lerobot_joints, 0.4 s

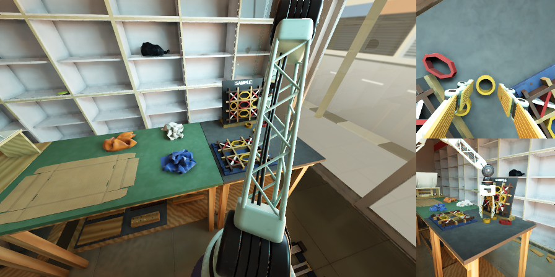R joints 68 44 86 0 50 94, 355 -809 63, 0 0 -100, -31 95 0, 69. Torso joints 28. Base. Camera 37 145 651, 52 -59 -61, -75 -66 0
{"j1.pos": 68.1, "j2.pos": 44.1, "j3.pos": 86.2, "j4.pos": 0.0, "j5.pos": 49.8, "j6.pos": 93.7, "grip.pos": 39, "t1.pos": 28.0, "forward.pos": 0.0, "left.pos": 0.0, "turn_left.pos": 0.0}

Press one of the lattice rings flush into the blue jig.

{"j1.pos": 68.0, "j2.pos": 45.0, "j3.pos": 86.9, "j4.pos": 0.0, "j5.pos": 48.2, "j6.pos": 93.7, "grip.pos": 39, "t1.pos": 28.0, "forward.pos": 0.2, "left.pos": -0.1, "turn_left.pos": 0.0}
